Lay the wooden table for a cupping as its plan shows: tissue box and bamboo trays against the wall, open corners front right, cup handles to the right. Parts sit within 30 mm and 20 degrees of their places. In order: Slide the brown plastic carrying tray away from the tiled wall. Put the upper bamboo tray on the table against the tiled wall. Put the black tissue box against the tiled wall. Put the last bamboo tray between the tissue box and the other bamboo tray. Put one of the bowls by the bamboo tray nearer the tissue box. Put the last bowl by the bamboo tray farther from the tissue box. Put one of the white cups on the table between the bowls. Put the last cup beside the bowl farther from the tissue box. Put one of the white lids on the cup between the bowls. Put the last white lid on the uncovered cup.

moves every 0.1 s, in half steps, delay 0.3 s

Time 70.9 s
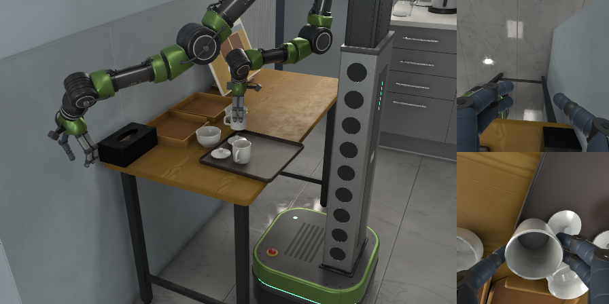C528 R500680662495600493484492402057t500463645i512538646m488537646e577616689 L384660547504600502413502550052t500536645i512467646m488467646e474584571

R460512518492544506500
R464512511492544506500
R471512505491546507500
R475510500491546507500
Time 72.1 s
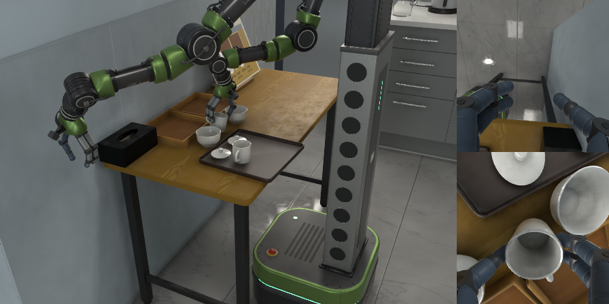C528 R484685667476597491419475447057t500463645i512538646m488537646e565613688 L384660547504600502413502550052t500536645i512467646m488467646e475584571

R504498499495544502500
R504498499496544501500
R506498500496544499500
R506496500497546497500
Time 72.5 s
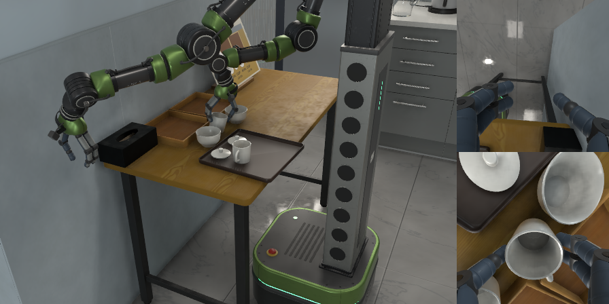C528 R484685666472596495408472473057t500463645i512538646m488537646e565613689 L384660547504600502413502550052t500536645i512467646m488467646e474584571

R506496502498546495500
R504496501498544493500
R501498503497544490500
R501498504498544489500
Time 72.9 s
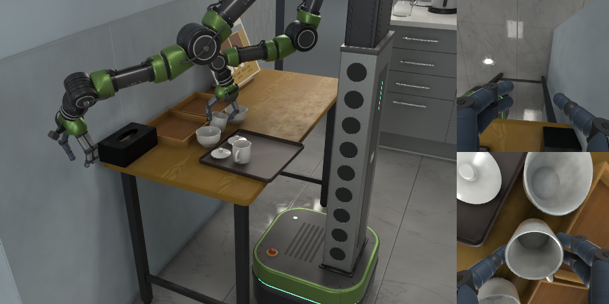C528 R485685666474596501404474501057t500463645i512538646m488537646e565613689 L384660547504600502413502550052t500536645i512467646m488467646e474584571

R498496506496544486500
R500496506495542485500
R500498506493542485500
R500498506491542484500
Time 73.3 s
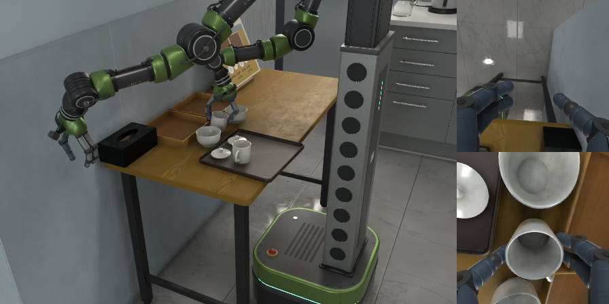C528 R485685667482598506406481528057t500463645i512538646m488537646e561611689 L384660547504600502413502550052t500536645i512467646m488467646e474584571

R500498506491542484500
R501496504490540486500
R503494503489542488500
R506494500491542490500
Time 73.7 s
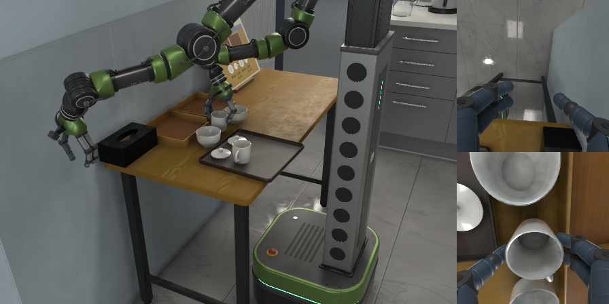C528 R485685668493600505415492552057t500463645i512538646m488537646e557610690 L384660547504600502413502550052t500536645i512467646m488467646e475584571

R510492495493536495500
R513492492498528499500
hold
R505496498501508503500
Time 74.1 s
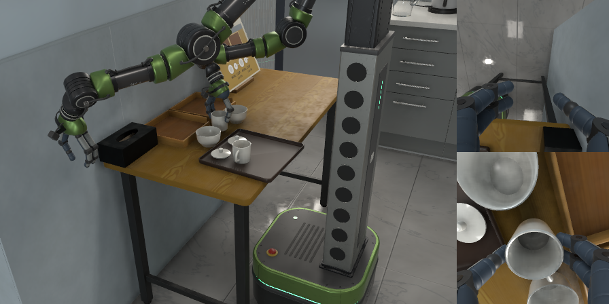C528 R485684668500600500431500572057t500463645i512538646m488537646e557610692 L384660547504600502413502550052t500536645i512467646m488467646e475584571

hold
hold
hold
R504510499
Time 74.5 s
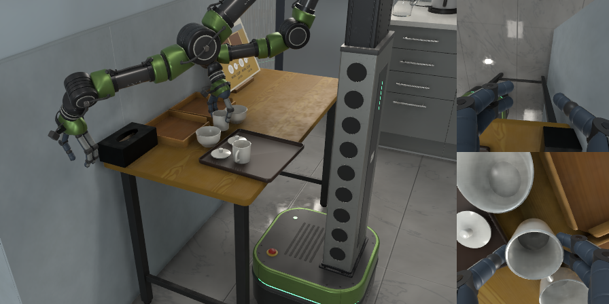C528 R486684667500600500437499577057t500463645i512538646m488537646e560611693 L384660547504600502413502550052t500536645i512467646m488467646e474584571

R507522498498500499500
R506528500
R504524501
R502516501
R502510501t500513498i500489498m500490498
